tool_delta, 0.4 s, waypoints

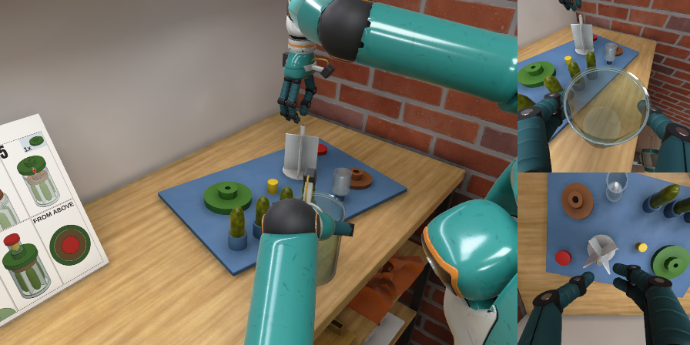R 100 437 976, 1 100 0, -63 1 -78, 26, tips 0 -22 146, 12 21 147, -12 21 147. L 105 488 633, 25 57 79, 95 -1 -30, 91, tips 0 57 145, 12 -50 147, -12 -51 147. Base. Camera 609, 1 53 85, 100 -2 0

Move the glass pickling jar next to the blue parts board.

R500500500500500500501t500500500i500501500m500501500 L499500502500500500485t500483500i500513499m500513499 B500500500
